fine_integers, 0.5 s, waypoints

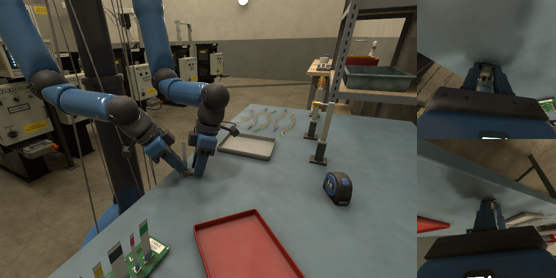R 463 204 33, 12 56 -82, -98 20 0, 0. L 467 254 17, -5 -25 -97, 98 -20 0, 34. Camera 975 100 369, -84 32 -43, 36 93 -2
46312,20404,3272,-16523,20297,5177,0,46718,25402,1704,23003,18703,-3018,3380

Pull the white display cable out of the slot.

46355,20462,4156,-16523,20298,5209,49,46741,25405,1772,22989,18727,-2998,0
